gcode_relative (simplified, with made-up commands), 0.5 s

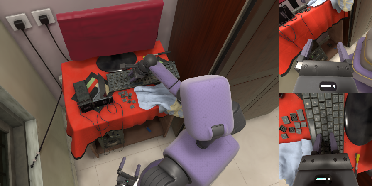R 523 -133 791, 37 32 -87, 86 -46 20, 23. L 212 141 718, 50 -85 -13, -81 -41 -42, 68. Camera 49 264 1786, 34 -33 -88, -67 -74 2

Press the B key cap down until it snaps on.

T1 G91 G1 X-1.0 Y0.1 Z-16.8 A0.3 B-0.5 C-0.1 S22.6
T2 G91 G1 X-0.9 Y0.4 Z0.3
